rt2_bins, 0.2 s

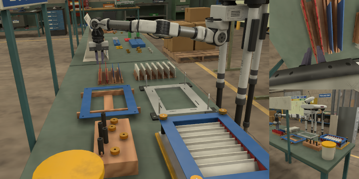R 935 -40 114, 0 0 -100, -100 0 0, 19. Base. Camera 931 1436 488, -12 -93 -36, -99 15 -3

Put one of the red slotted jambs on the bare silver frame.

0 128 128 128 128 128 128 212 136 116 125
